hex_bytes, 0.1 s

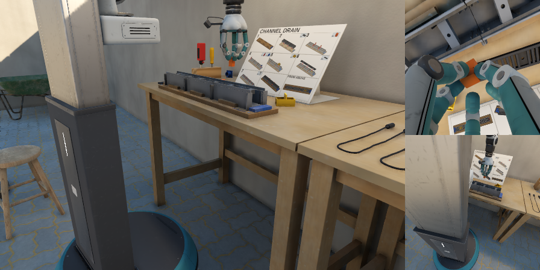R 118 63 1091, 1 100 0, 75 -1 66, 30, tips 0 -20 147, 16 -5 150, 15 20 147, -14 20 147, -16 -6 150. Base. Camera 1100, 0 34 94, 100 1 0

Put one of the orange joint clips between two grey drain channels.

86E6EF8528117EA881CF1800800800800800800800800800800800800800800800800800800
